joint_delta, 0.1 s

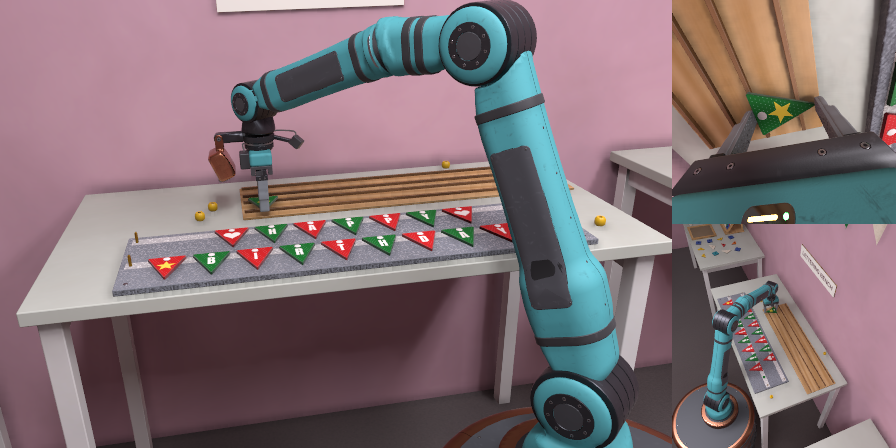R joints -27 16 93 0 70 -49, 726 338 28, 0 0 -100, -97 25 0, 82. Camera -554 694 499, 86 -36 -38, -39 -92 -3

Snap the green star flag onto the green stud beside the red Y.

R501495492500514499490
